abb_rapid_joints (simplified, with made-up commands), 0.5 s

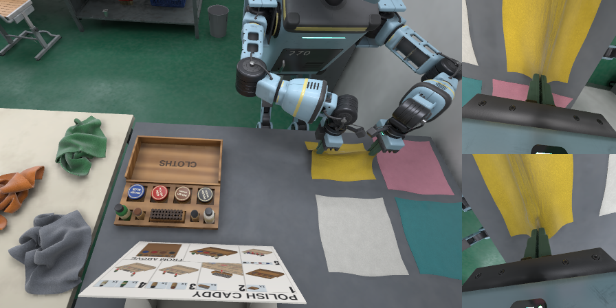R joints 118 15 -89 82 87 -90 -17, 552 -40 69, 1 0 -100, 99 -10 1, 2. L joints 113 31 -82 88 83 -94 -39, 566 159 70, 0 0 -100, -100 9 0, 2. Torso joints 363. Base. Camera 1013 -434 770, -54 7 -84, 6 100 4
T_ROB_R: MoveAbsJ [117.6,15.3,-89.2,82.2,86.8,-89.5,-17.4], v10, fine, tool0;
T_ROB_R: g_MoveTo 2.4;
T_ROB_L: MoveAbsJ [112.8,31.1,-81.8,88.1,83.3,-93.9,-38.8], v10, fine, tool0;
T_ROB_L: g_MoveTo 2.4;
Set_torso [362.7];
Set_base [0.0,0.0,0.0];

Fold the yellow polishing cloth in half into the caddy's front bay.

T_ROB_R: MoveAbsJ [123.6,15.0,-86.7,81.2,92.2,-94.6,-17.9], v150, fine, tool0;
T_ROB_R: g_MoveTo 0.0;
T_ROB_L: MoveAbsJ [119.1,30.5,-80.1,87.3,88.4,-99.1,-38.6], v150, fine, tool0;
T_ROB_L: g_MoveTo 0.1;
Set_base [0.1,-0.2,0.0];
